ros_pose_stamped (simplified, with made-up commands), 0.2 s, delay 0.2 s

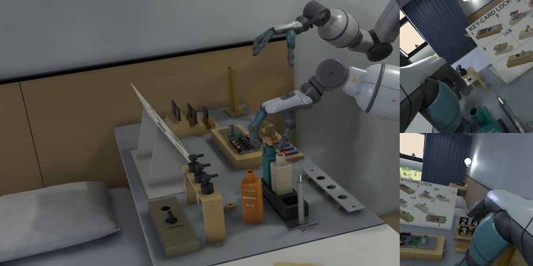R 612 -136 272, 37 40 -84, 92 0 40, 119, tips 21 -14 152, 30 130 154, 6 130 154. L 682 474 170, 29 6 -95, -94 -19 -30, 51, tips 21 -22 153, 30 -94 154, 5 -94 154. Camera 758 1831 737, 8 -93 -36, -99 -5 -10
right_pose: {position: {x: 0.6118, y: -0.1359, z: 0.2723}, orientation: {x: 0.648, y: 0.707, z: 0.283, w: 0.001}}
right_gripper: {position: 0.1190}
right_thumb: {thumb_x: 0.0213, thumb_y: -0.0137, thumb_z: 0.1519}
right_index: {index_x: 0.0299, index_y: 0.1296, index_z: 0.1536}
right_middle: {middle_x: 0.0058, middle_y: 0.1303, middle_z: 0.1545}
left_pose: {position: {x: 0.6824, y: 0.4737, z: 0.1698}, orientation: {x: -0.766, y: 0.625, z: -0.093, w: 0.118}}
left_gripper: {position: 0.0514}
left_thumb: {thumb_x: 0.0214, thumb_y: -0.0221, thumb_z: 0.1530}
left_index: {index_x: 0.0299, index_y: -0.0939, index_z: 0.1545}
left_middle: {middle_x: 0.0055, middle_y: -0.0940, middle_z: 0.1543}

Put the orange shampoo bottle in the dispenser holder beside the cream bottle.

right_pose: {position: {x: 0.6122, y: -0.1351, z: 0.2721}, orientation: {x: 0.648, y: 0.707, z: 0.282, w: 0.001}}
right_thumb: {thumb_x: 0.0212, thumb_y: -0.0135, thumb_z: 0.1519}
right_index: {index_x: 0.0300, index_y: 0.1295, index_z: 0.1536}
right_middle: {middle_x: 0.0057, middle_y: 0.1302, middle_z: 0.1545}
left_pose: {position: {x: 0.7083, y: 0.5282, z: 0.1934}, orientation: {x: -0.602, y: 0.795, z: -0.065, w: 0.051}}
left_gripper: {position: 0.0457}
left_thumb: {thumb_x: 0.0214, thumb_y: -0.0261, thumb_z: 0.1530}
left_index: {index_x: 0.0299, index_y: -0.0903, index_z: 0.1545}
left_middle: {middle_x: 0.0057, middle_y: -0.0918, middle_z: 0.1543}
